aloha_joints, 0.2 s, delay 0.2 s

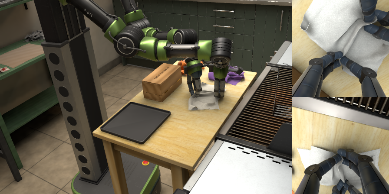R joints -8 39 51 41 -92 91, 666 -60 19, -4 1 -100, 16 -99 -1, 0, tips 0 -4 143, 12 2 146, -12 7 145. L joints -30 19 84 14 -64 156, 570 -79 19, 4 1 -100, 63 -77 2, 0, tips 0 8 145, 12 -3 146, -12 -4 147. Torso joints 748. Base. Camera 915 -1161 687, -41 76 -51, 90 41 -11
[-0.516, 0.329, 1.467, 0.240, -1.115, 2.731, 0.00, 0.000, 0.008, 0.145, 0.012, -0.003, 0.146, -0.012, -0.004, 0.147, -0.147, 0.686, 0.891, 0.712, -1.612, 1.581, 0.00, 0.000, -0.004, 0.143, 0.012, 0.002, 0.146, -0.012, 0.007, 0.145, 0.748, 0.000, 0.000, 0.000]

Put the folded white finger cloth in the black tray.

[-0.518, 0.326, 1.578, 0.263, -1.216, 2.681, 0.00, 0.000, -0.025, 0.123, 0.012, 0.023, 0.131, -0.012, 0.022, 0.131, -0.142, 0.647, 1.071, 0.708, -1.689, 1.697, 0.00, 0.000, 0.023, 0.124, 0.012, -0.022, 0.131, -0.012, -0.016, 0.133, 0.748, 0.000, 0.000, 0.000]
